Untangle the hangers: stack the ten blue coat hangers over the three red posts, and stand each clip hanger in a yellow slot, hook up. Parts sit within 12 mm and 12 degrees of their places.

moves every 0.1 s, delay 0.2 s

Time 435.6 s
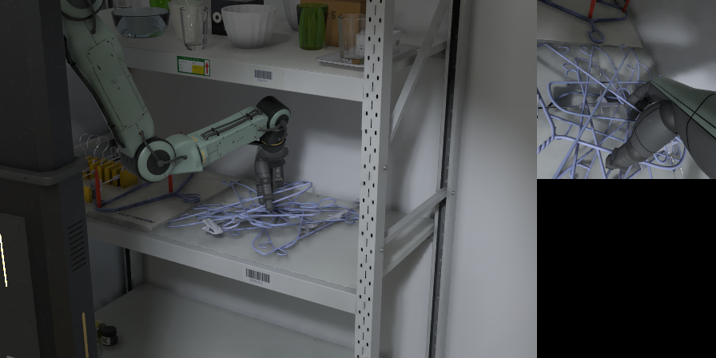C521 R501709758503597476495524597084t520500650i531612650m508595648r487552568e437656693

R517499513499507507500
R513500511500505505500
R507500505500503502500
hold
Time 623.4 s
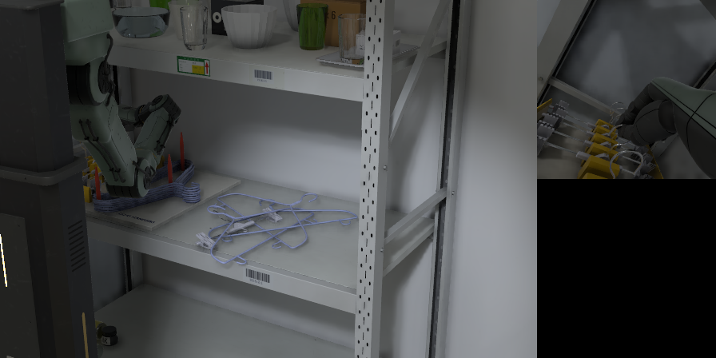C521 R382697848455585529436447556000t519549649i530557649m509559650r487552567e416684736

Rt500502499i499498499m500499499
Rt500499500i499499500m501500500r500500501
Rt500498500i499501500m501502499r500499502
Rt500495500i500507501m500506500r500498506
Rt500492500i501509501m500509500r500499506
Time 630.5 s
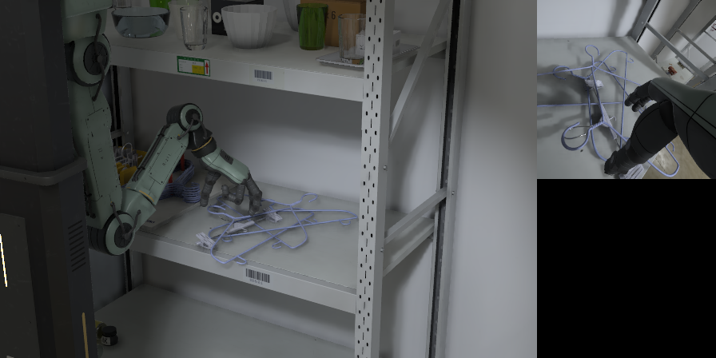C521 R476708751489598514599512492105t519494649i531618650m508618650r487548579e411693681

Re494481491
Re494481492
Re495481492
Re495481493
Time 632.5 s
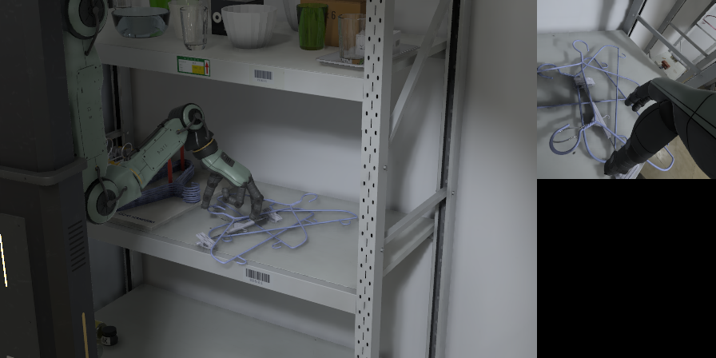C521 R479710744489599511596513477107t519493649i531619650m508619650r487548579e406673673

R508515473495516503500
R504520483496511501500
R501521492497505500500
R498519499
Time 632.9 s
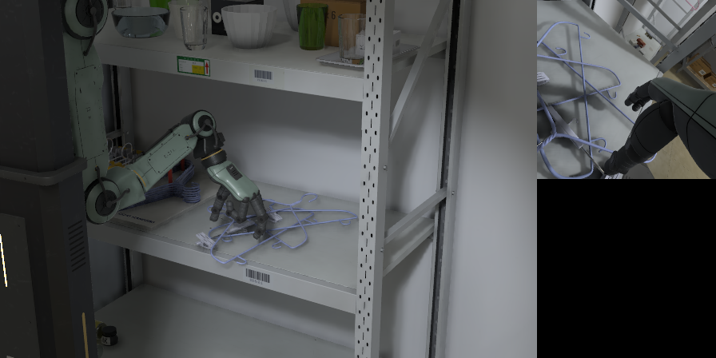C521 R483716731487599508587515452107t519493649i531619650m508620650r487548579e407673674

R498514501
R499508500
hold
hold
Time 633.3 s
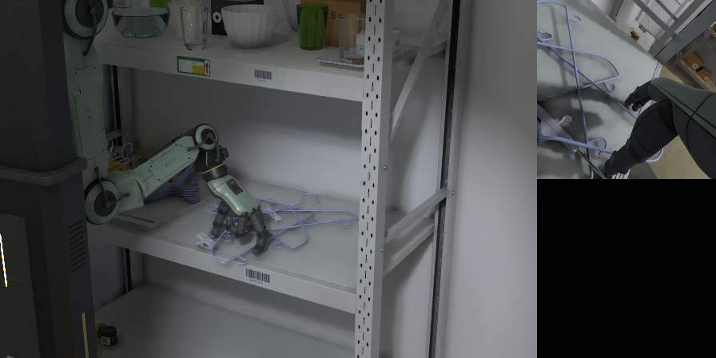C521 R482723730488599506585514450107t519493649i531619650m508620650r487548579e406673673

hold
R500500501t500503500i500496500m500497500
Rt500504500i500494500m500495500
Rt500504500i500494500m500495500
Rt500504500i500494500m500495500
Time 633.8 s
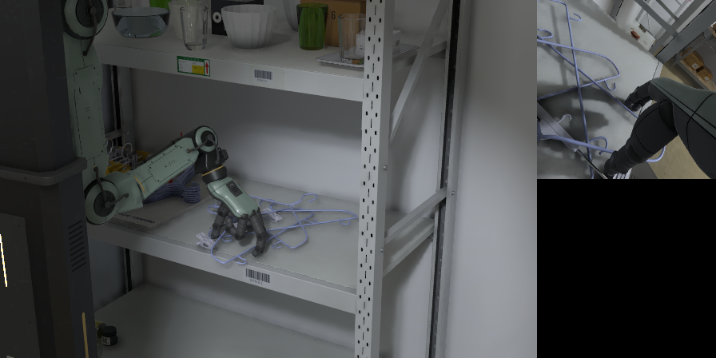C521 R482724730488599506585514450103t519495649i531617650m508618650r487548579e406673673

Rt500504500i500494500m500495500
Rt500504500i500499500m500495500
Rt500499500m500495500
Rm500495500
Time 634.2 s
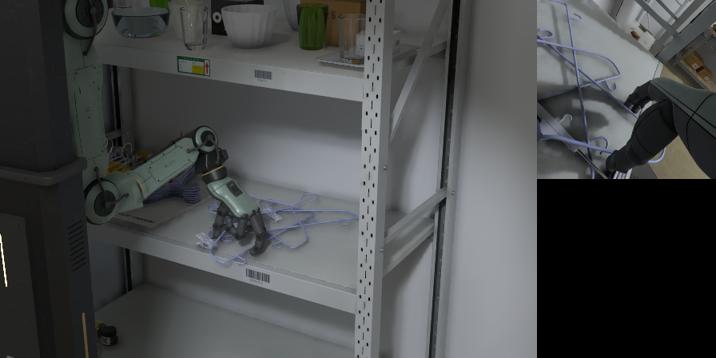C521 R482724730488599506585514450093t519499649i531611650m508611650r487548579e406673673

Rt500505501i500496501m500499500
Rt501517501i499492501m500496500r500501497
Rt501526500i499488500m500492499r500500496
Rt501527500i499486500m500489499
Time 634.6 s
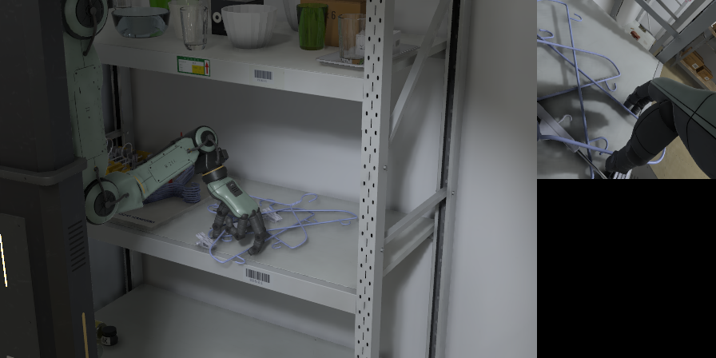C521 R482724730488599506585514450091t519499649i531610650m508608650r487548579e406673673

Rm500488499r500500497
Ri499485501r500500497
Rr500500497
Rr500501497
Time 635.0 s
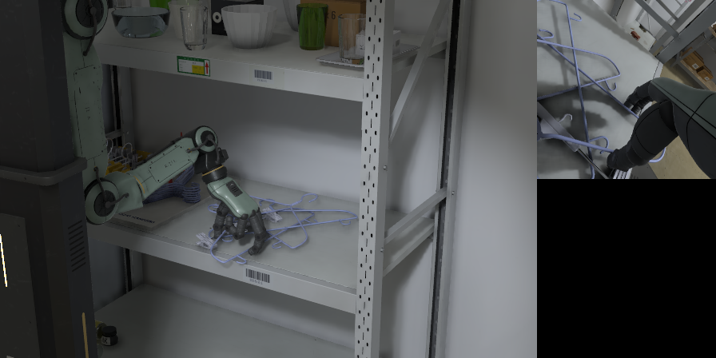C521 R482724730488599506585514450088t519502649i531610650m508608650r487549574e406673673

Rr500501497
hold
Rt502525500r500501497
hold
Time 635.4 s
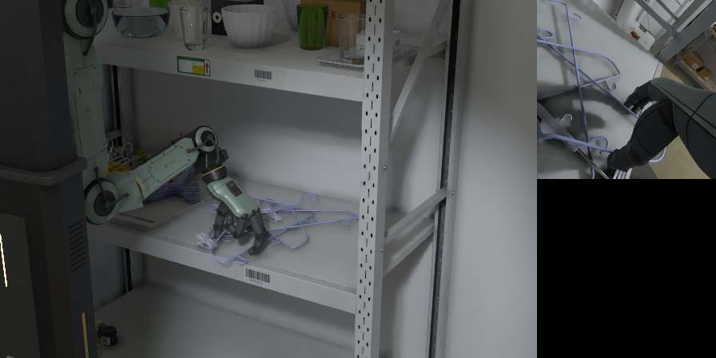C521 R482724730488599506585514450088t519502649i531610650m508608650r487549570e406673673

hold
R502496501499500502500r500502499
R505491503499499503500
R509486505498499505500
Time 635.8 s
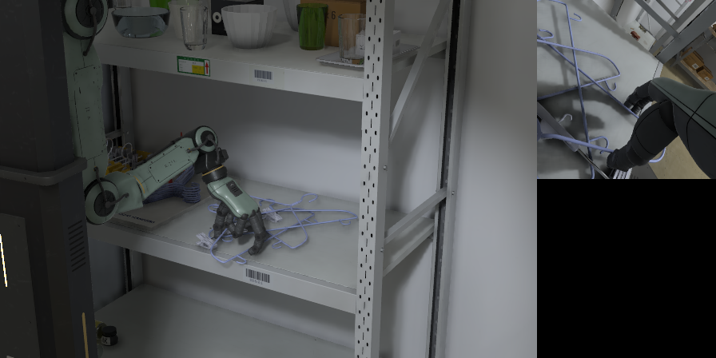C521 R482724730487599506585514450088t519502649i531610650m508608650r487550568e407673674

R512483505497498507500
R515484501498497507500
R517488496500496507500
R519493489502495507500
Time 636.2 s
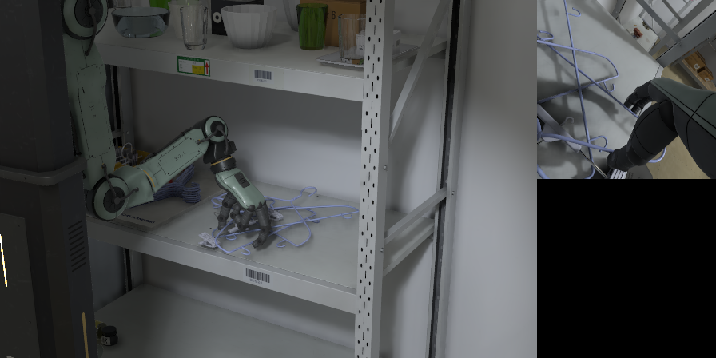C521 R487717732479598502585520452088t519502649i531610650m508608650r487552567e414672681

R520497484503495506500
R521498483504495506500
R521498484504494506500
R520499484504494506500
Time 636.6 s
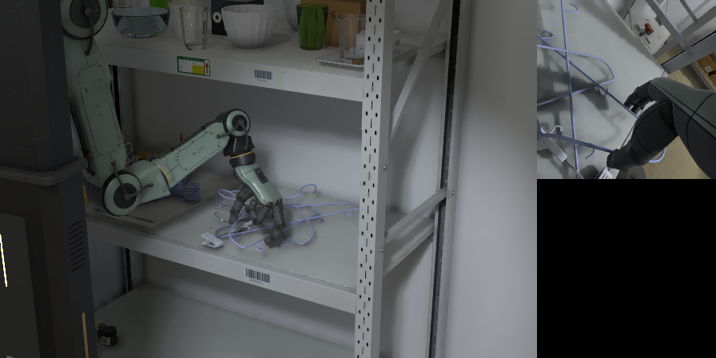C521 R494715727468595504586530459088t519502649i531610650m508608650r487552567e420671682

R519500484504495506500
R520499484504496505500
R520498485504495505500
R521499488503494504500
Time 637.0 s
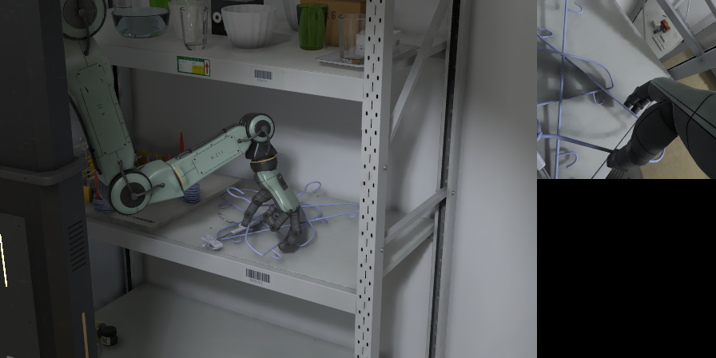C521 R503714720459591507586541469088t519502649i531610650m508608650r487552567e427670682

R522499491501493501500
R523499495500492499500
R523499498500492498500
R522499499500492497500t503525500m499488499
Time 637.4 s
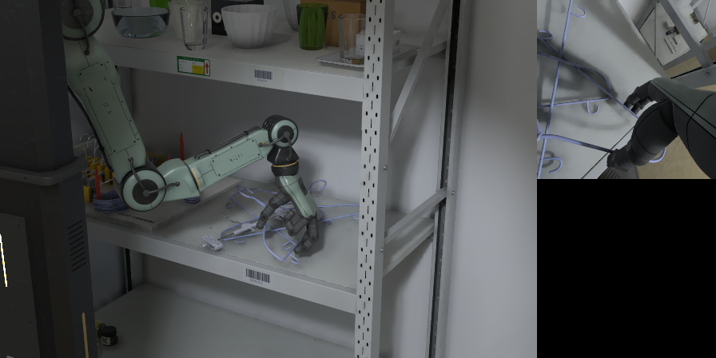C521 R512713715454589506586546480088t519502649i531610650m508608650r487552567e435668683

R521499499500492496500
R521501499500492496500
R522501501499492494500
R520504505499492491500
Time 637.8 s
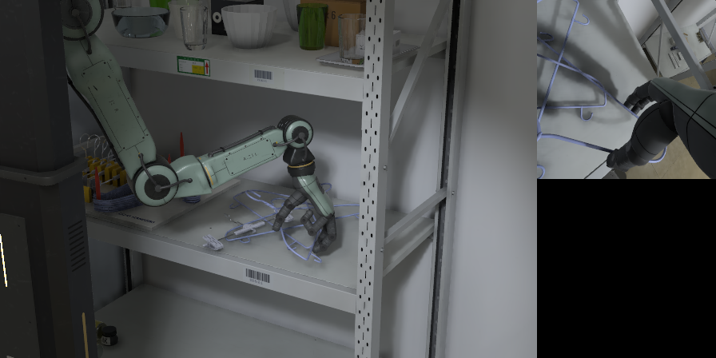C521 R523713714457590500590543492088t520502649i531610650m508608650r487552567e441666684

R519506508500491488500
R518507509500491487500
R517507510500491487500
R516507509500492487500
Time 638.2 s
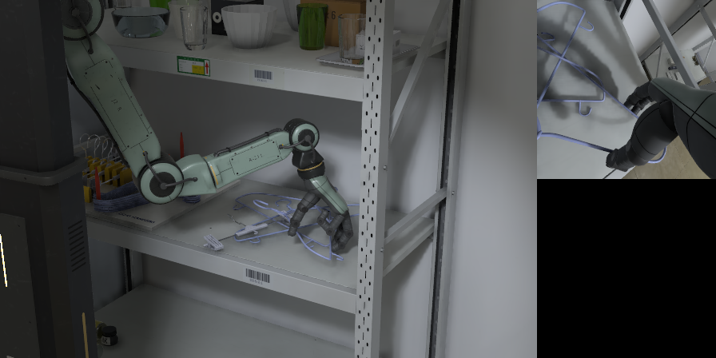C521 R532716716470595494595530504088t520502649i531610650m508608650r487552567e441666685

R515507508500492488500
R512506507500494490500
R509504505500496493500t500525500
R504502503500498496500
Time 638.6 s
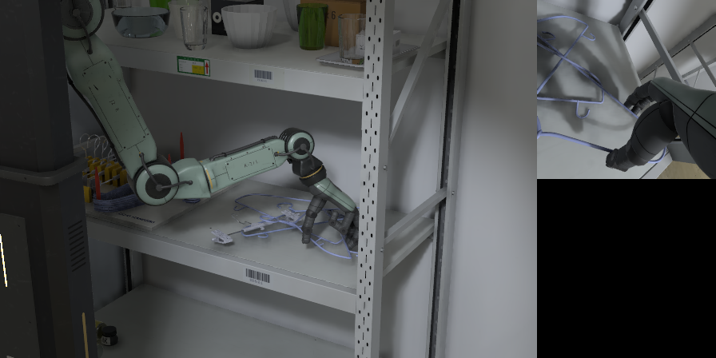C521 R540719720488599490598513517088t520502649i531610650m508608650r487552567e438666684

R501500501500499498500
hold
hold
Rt500519500i500489500m500491499
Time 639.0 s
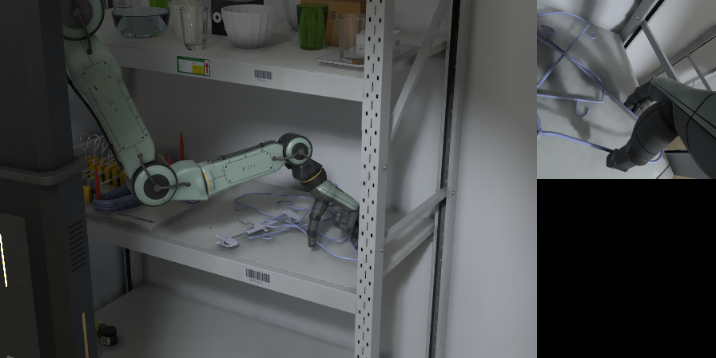C521 R542720721493599490598509520088t520502649i531610650m508608650r487552567e438667684

Rt500506501i500496501m500497500
Rt500499500i500501500m500501500
hold
Ri500501500m500501500
Rt500500501i500501500m500501500
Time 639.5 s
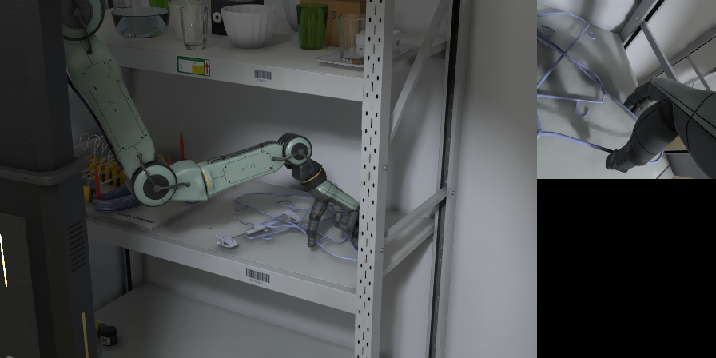C521 R542720721493599490598508520092t520500649i531612650m508609650r487552567e438667684

Rt500497500i500503500m500504500r500499501
Rt500493500i500506500m500509500r500498504
Ri500506500m500509500r500497507
Ri500504500r500497508
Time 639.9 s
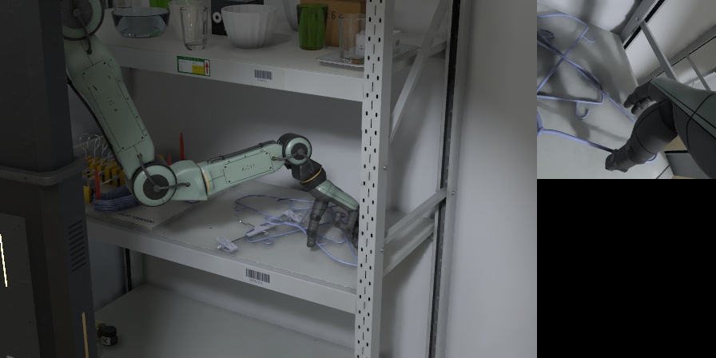C521 R542720721494599490598508520099t520496649i531616650m508614650r487551569e438667684

Rr500499507
hold
Rr500500503
hold
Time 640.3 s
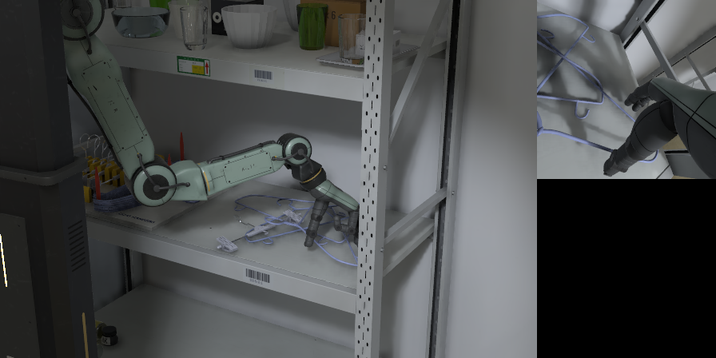C521 R542720721494599490598508520107t520493649i531620650m508620650r487548578e438667684

hold
R500496500
R501490501
R502481502
R502475502
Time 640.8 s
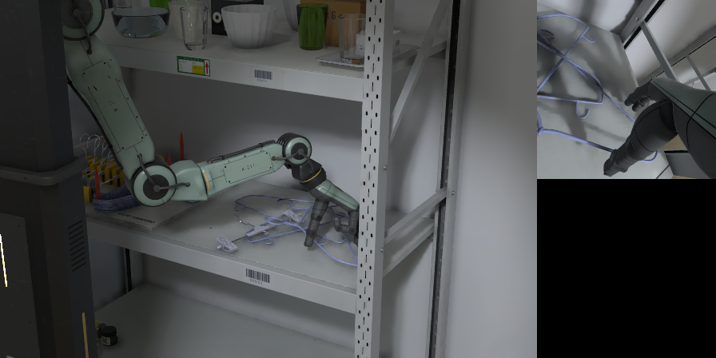C521 R542718721494599490598508520108t520493649i531620650m508620650r487548580e438667684

R501479502
R501487502
R500494501
hold
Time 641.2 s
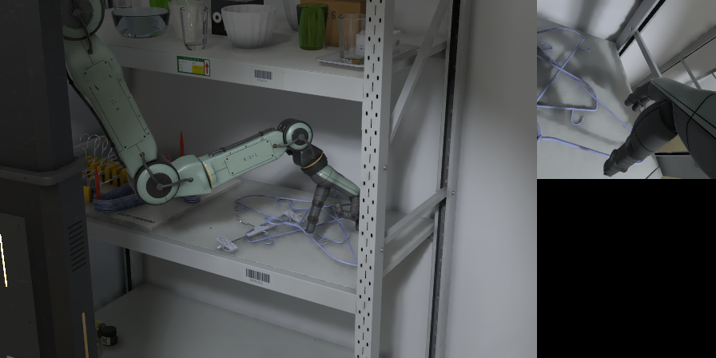C521 R543710721494599490598508520108t520493649i531620650m508620650r487548580e440666685

hold
hold
R497500502t500502500i500497500m500497500
R491500506499500499500t500505500i500494500m500494500
R476499516496500496500t500508500i500491500m500491500
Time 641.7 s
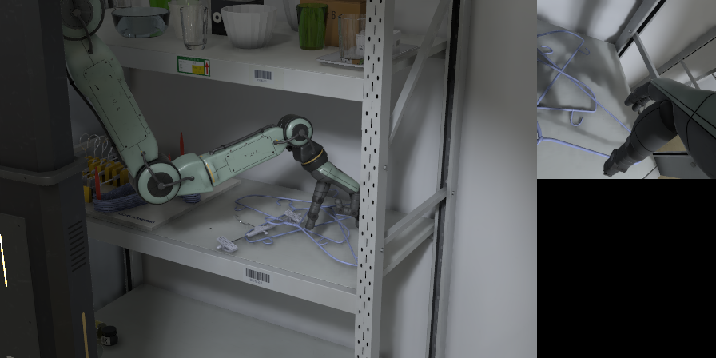C521 R543709722494599490598508520107t520493649i531619650m508620650r487548580e440666685

R461498525494500494500t500509500i500490500m501490500
R454497529494500494500t500509500i500490500m501490500
R454497530494499494500t500509500i500490500m500489500
R453498531493499494500t500508500i500490500m500489500
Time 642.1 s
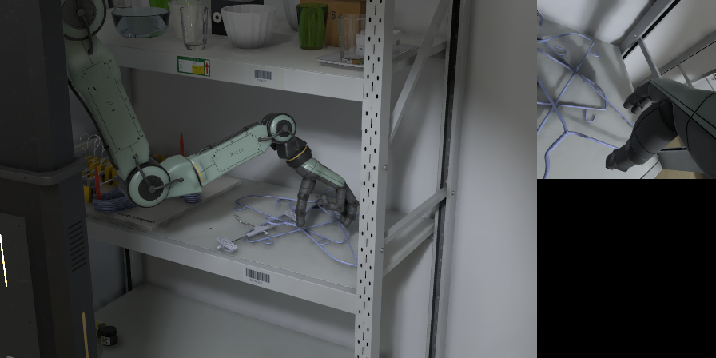C521 R531708730500599484598503519086t520503649i531608650m508608650r487548580e428669686

R451499532493500494500t500508500i500490500m500489500
R452500531494499493500t500508500i500489500m500490500
R454502531494498492500t500508500i500489500m500490500
R457507531495497488500t500508500i500489500m500490500
